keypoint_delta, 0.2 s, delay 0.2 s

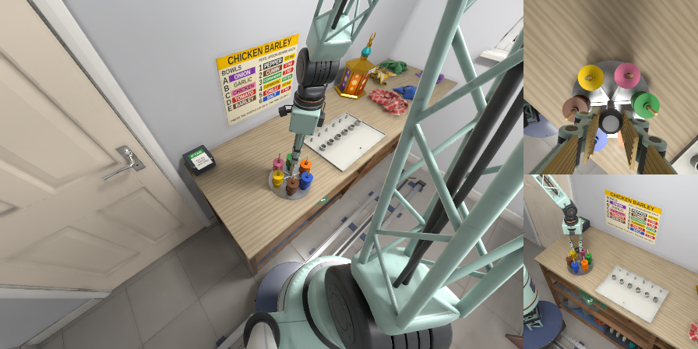R 140 541 482, 0 100 0, 27 0 96, 34. Base. Camera 736, 0 81 58, 100 0 0

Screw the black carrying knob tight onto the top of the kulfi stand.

R501502500477500525523500475 B500500500
